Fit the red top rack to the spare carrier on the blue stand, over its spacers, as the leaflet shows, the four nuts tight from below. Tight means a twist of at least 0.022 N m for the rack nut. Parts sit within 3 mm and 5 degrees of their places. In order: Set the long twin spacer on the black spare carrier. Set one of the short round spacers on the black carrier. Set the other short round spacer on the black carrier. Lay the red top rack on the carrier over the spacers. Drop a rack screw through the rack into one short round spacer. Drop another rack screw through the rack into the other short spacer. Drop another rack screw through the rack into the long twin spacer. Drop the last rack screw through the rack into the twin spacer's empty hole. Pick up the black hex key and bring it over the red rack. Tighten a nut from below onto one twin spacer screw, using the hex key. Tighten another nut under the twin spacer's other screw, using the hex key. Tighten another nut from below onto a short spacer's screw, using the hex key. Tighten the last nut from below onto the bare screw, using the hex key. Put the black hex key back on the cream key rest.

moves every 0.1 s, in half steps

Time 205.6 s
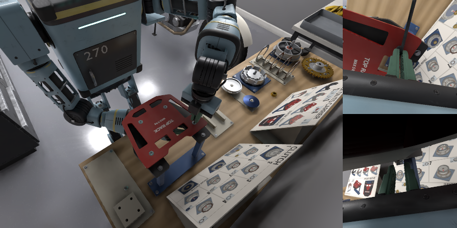C556 R528653335584460464460499408018e406668366 L527635337500600500580500441005e546575411

L500500500500494500500
hold
hold
R500500500500500500482
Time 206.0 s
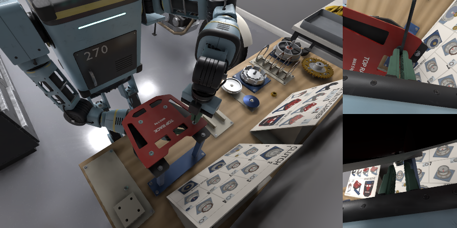C556 R528653335584460464460499408018e406668366 L527635337500600500581500442005e546575411

hold
hold
hold
L500500500500508500500
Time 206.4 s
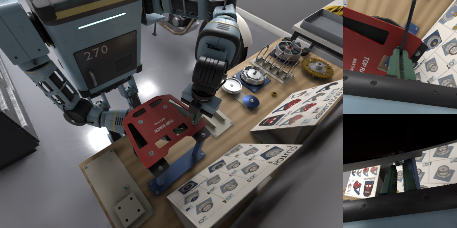C556 R528653335584460464460499408013e406668366 L527635337500600500581500441005e546575411

L500500500500550500500
L500500500500594498500
L500502500500612498500e502506502
L500502500500616500500
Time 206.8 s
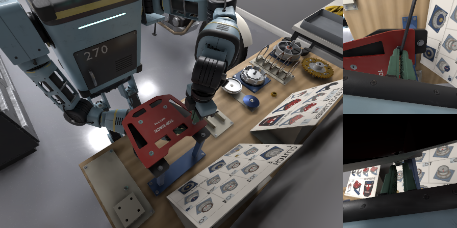C556 R528653335584460464460499408013e406668366 L527635337500600500524500403005e546576411

L500500500500616500500
L500500500500616500500e500506502
L500502500500618498500
L500502500500616498500
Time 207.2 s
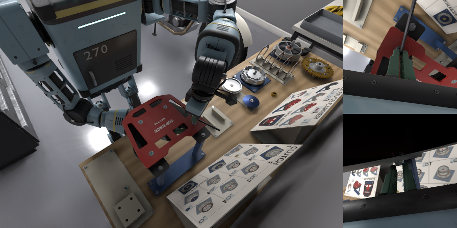C556 R528653335584460464460499408013e406668366 L527635337500600500439500421005e547578411

L500502502500616500500e502506500
L500500502500616500500
L500500502500616498500
L500500502500616498500e500504500
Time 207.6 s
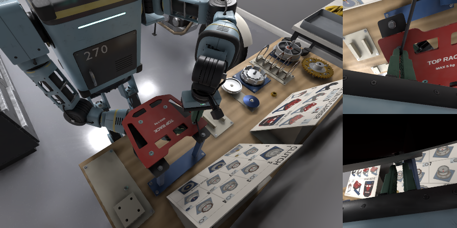C556 R528653335584460464460499408013e406668366 L527635337500600499400500497005e547580411

L500500500502618498500
R500500500 L500500500502616498500
L500502502500614500500e502504500
L500500502500612500500
